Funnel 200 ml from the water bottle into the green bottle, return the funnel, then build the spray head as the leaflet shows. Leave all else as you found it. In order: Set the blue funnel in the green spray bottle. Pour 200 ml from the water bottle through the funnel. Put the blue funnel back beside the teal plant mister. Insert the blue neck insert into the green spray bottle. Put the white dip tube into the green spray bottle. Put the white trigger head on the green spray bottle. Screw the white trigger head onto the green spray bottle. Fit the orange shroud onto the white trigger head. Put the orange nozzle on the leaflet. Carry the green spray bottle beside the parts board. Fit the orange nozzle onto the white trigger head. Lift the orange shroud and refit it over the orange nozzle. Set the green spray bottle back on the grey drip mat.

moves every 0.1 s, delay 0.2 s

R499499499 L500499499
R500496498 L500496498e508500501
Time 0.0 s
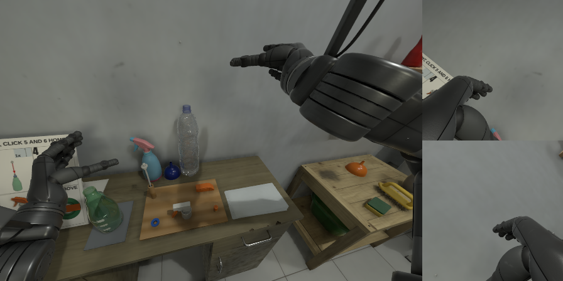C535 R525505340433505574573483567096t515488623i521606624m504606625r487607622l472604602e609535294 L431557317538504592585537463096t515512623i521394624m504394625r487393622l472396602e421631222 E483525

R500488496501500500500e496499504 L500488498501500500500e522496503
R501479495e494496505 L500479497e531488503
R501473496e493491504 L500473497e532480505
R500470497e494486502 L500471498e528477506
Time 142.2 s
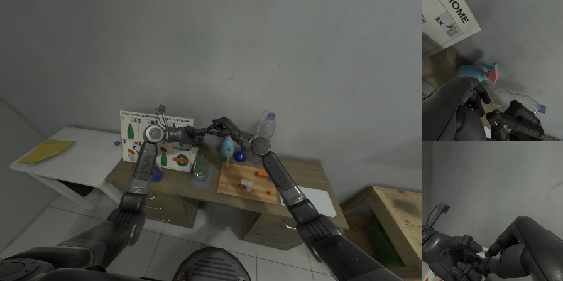C545 R499597365413543523485431571000t514539625i517550625m507544574r490540566l479539559e578617272 L498598365600491496491430429023t516480606i517427607m506456574r490460566l479461559e434623280 E507544

hold
hold
hold
hold
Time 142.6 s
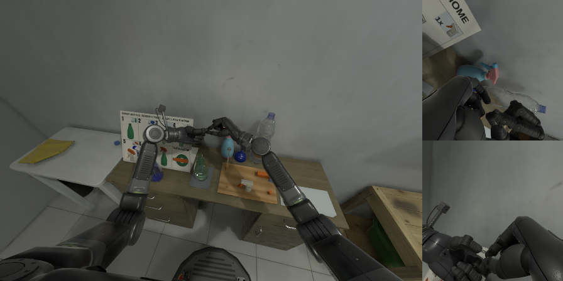C545 R499597365413543523485431571000t514539625i517550625m507544574r490540566l479539559e578617272 L498598365600491496491430429023t516480606i517427607m506456574r490460566l479461559e434623280 E507544

hold
hold
hold
hold
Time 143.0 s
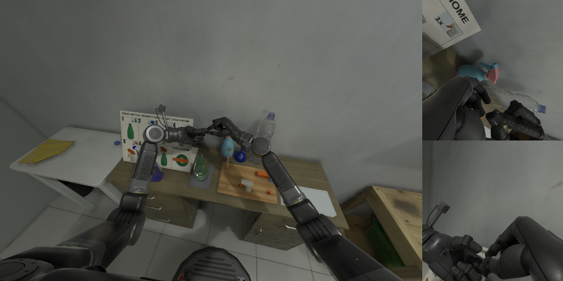C545 R499597365413543523485431571000t514539625i517550625m507544574r490540566l479539559e578617272 L498598365600491496491430429023t516480606i517427607m506456574r490460566l479461559e434623280 E507544

hold
hold
hold
hold
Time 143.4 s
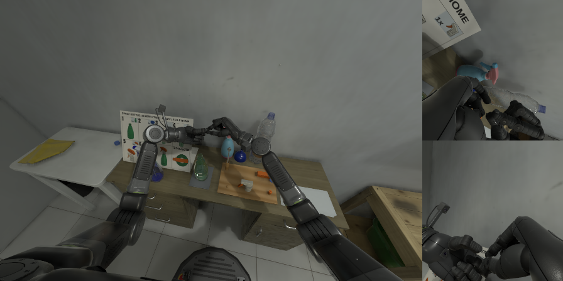C545 R499597365413543523485431571000t514539625i517550625m507544574r490540566l479539559e578617272 L498598365600491496491430429023t516480606i517427607m506456574r490460566l479461559e434623280 E507544

hold
hold
hold
hold
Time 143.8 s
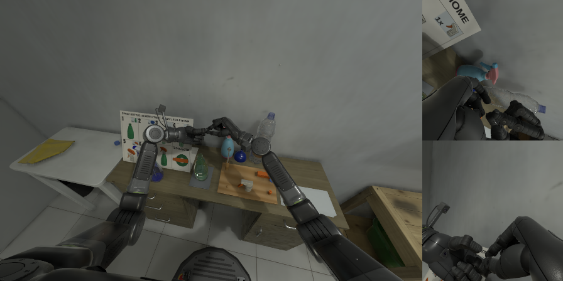C545 R499597365413543523485431571000t514539625i517550625m507544574r490540566l479539559e578617272 L498598365600491496491430429023t516480606i517427607m506456574r490460566l479461559e434623280 E507544

hold
hold
hold
hold
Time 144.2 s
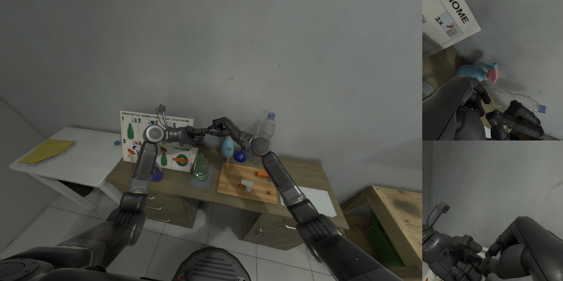C545 R499597365413543523485431571000t514539625i517550625m507544574r490540566l479539559e578617272 L498598365600491496491430429023t516480606i517427607m506456574r490460566l479461559e434623280 E507544

hold
Ri500502500
hold
hold
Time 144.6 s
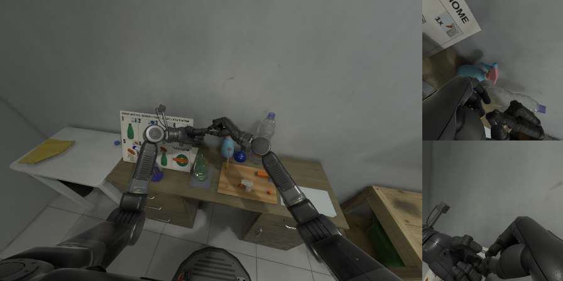C545 R499597365413543523485431571000t514539625i517550625m507544574r490540566l479539559e578617272 L498598365600491496491430429023t516480606i517427607m506456574r490460566l479461559e434623280 E507544

hold
hold
R518499499501499498500t500502499 L483501497503501501500
R536502499503497495500t500496500i499508502 L467503496507503503500
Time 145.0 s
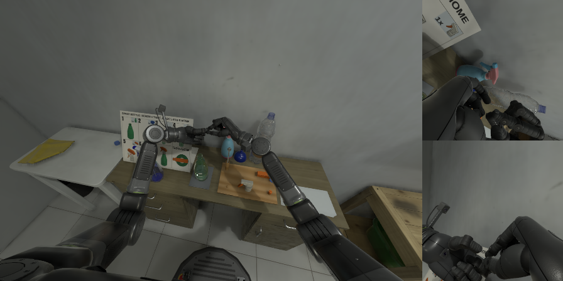C545 R499597365413543523485431571000t514539625i517550625m507544574r490540566l479539559e578617272 L498598365600491496491430429023t516480606i517427607m506456574r490460566l479461559e434623280 E507544

R547512496507493489500t500486500i498519502 L465502497515506506500
R547523491510489484500t500481499i498527501 L476498498521510508500
R547530488512487480500t500484499i499519499 L482496500525511510500
R546533487513487478500t500492499i500509497 L484494500526511510500
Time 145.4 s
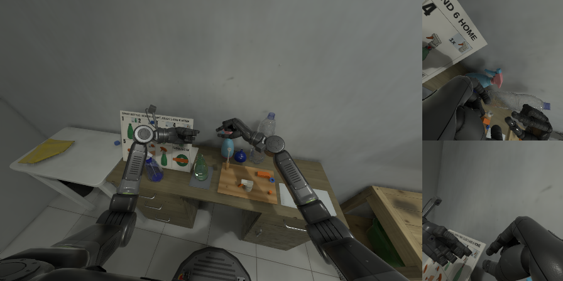C545 R515602364418553520469429563013t514527625i515566628m507544574r490540566l479539559e586615270 L486599364599500487489443418023t516480606i517426607m506456574r490460566l479461559e426621280 E507544

R545534486514486477500i500502498 L485494499526511510500
R544534486514486478500 L485494498525512510500
R544535486514486477500i500499500 L485495498525512510500
R544535486513486477500 L485495499526511510500
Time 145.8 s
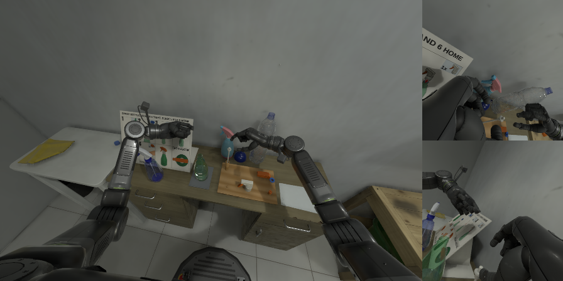C545 R534617358434573518438433541025t514519624i515575625m507544574r490540566l479539559e595612268 L480598363595521475481473406023t516480606i517426607m506456574r490460566l479461559e421618282 E507544

R543535485513486477500t501501501 L485495498526511510500
R543535485513487478500 L485494498525511510500
R543536485513487478500e519490492 L485494497525511510500
R543536485513486477500 L485494497526511510500
